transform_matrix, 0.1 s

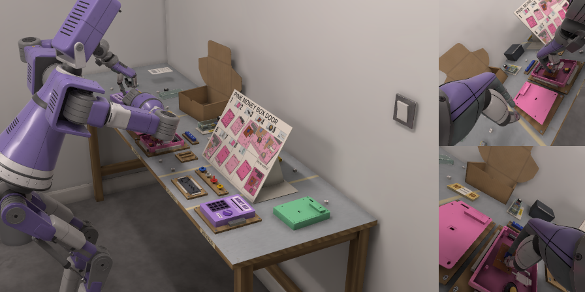R 460 126 46, 3 8 -100, 100 3 4, 1, tips 15 35 124, 16 57 126, 7 45 63, -10 43 56. L 406 337 171, 0 0 -100, -91 42 0, 4, tips 15 -33 125, 16 -61 126, 7 -44 74, -10 -40 66. Base. Camera -345 -2072 1122, 40 81 -44, 90 -45 0
right matrix: -0.033 0.999 0.033 0.460 0.996 0.031 0.078 0.126 0.077 0.035 -0.996 0.046; gripper: 0.001; thumb: 0.015 0.035 0.124; index: 0.016 0.057 0.126; middle: 0.007 0.045 0.063; ring: -0.010 0.043 0.056
left matrix: -0.423 -0.906 0.000 0.406 -0.906 0.423 -0.002 0.337 0.002 -0.001 -1.000 0.171; gripper: 0.004; thumb: 0.015 -0.033 0.125; index: 0.016 -0.061 0.126; middle: 0.007 -0.044 0.074; ring: -0.010 -0.040 0.066
base: 0.000 0.000 0.000

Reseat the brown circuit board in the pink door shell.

right matrix: -0.006 1.000 0.023 0.461 0.999 0.005 0.054 0.126 0.054 0.023 -0.998 0.047; gripper: 0.000; thumb: 0.017 0.047 0.121; index: 0.018 0.046 0.121
left index: 0.015 -0.061 0.126
